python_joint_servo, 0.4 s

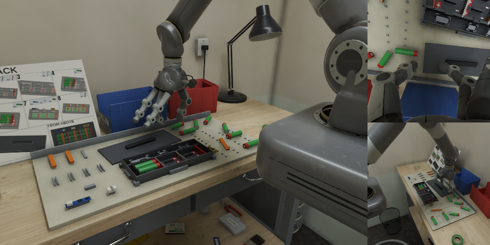R joints 17 40 20 102 -28 48 -95, 613 -8 88, 0 4 -100, -4 100 4, 51, tips 0 -38 176, 30 124 157, 0 36 178, -30 125 157. Torso joints 835. Base. Camera -79 515 436, 71 -59 -39, -64 -77 1
arm.servo_j([0.302, 0.696, 0.346, 1.776, -0.495, 0.839, -1.655])
arm.gripper.move(0.051)
arm.move_thumb(0.000, -0.038, 0.176)
arm.move_index(0.030, 0.124, 0.157)
arm.move_middle(0.000, 0.036, 0.178)
arm.move_ring(-0.030, 0.125, 0.157)
torso.move(0.835)
base.move(0.000, 0.000, 0.000)

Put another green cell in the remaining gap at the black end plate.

arm.servo_j([0.353, 0.814, 0.333, 1.601, -0.530, 0.913, -1.787])
arm.gripper.move(0.070)
arm.move_thumb(0.000, -0.048, 0.176)
arm.move_index(0.030, 0.125, 0.157)
arm.move_middle(0.000, 0.045, 0.178)
arm.move_ring(-0.030, 0.124, 0.158)
